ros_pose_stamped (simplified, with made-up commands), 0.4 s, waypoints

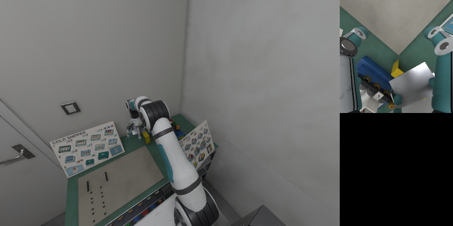R 684 -4 231, -13 3 -99, 96 -23 -13, 145, tips 0 -82 147, 79 -26 147, 44 66 147, -44 66 147, -79 -26 147. Base. Camera 17 139 906, 67 -44 -60, -55 -83 0
pose: {position: {x: 0.6843, y: -0.0041, z: 0.2305}, orientation: {x: -0.783, y: -0.618, z: 0.039, w: 0.052}}
gripper: {position: 0.1448}
thumb: {thumb_x: 0.0000, thumb_y: -0.0824, thumb_z: 0.1468}
index: {index_x: 0.0786, index_y: -0.0257, index_z: 0.1465}
middle: {middle_x: 0.0438, middle_y: 0.0662, middle_z: 0.1475}
ring: {ring_x: -0.0438, ring_y: 0.0663, ring_z: 0.1474}
little: {little_x: -0.0787, little_y: -0.0258, little_z: 0.1466}
base: {forward: 0.0000, left: 0.0000, turn_left: 0.000}

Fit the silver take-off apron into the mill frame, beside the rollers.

pose: {position: {x: 0.6584, y: -0.0512, z: 0.2314}, orientation: {x: -0.771, y: -0.634, z: 0.035, w: 0.046}}
gripper: {position: 0.1581}
thumb: {thumb_x: 0.0000, thumb_y: -0.0820, thumb_z: 0.1468}
index: {index_x: 0.0778, index_y: -0.0256, index_z: 0.1466}
middle: {middle_x: 0.0853, middle_y: 0.0748, middle_z: 0.1295}
ring: {ring_x: -0.0853, ring_y: 0.0748, ring_z: 0.1299}
little: {little_x: -0.0781, little_y: -0.0256, little_z: 0.1467}
base: {forward: 0.0000, left: 0.0001, turn_left: 0.000}
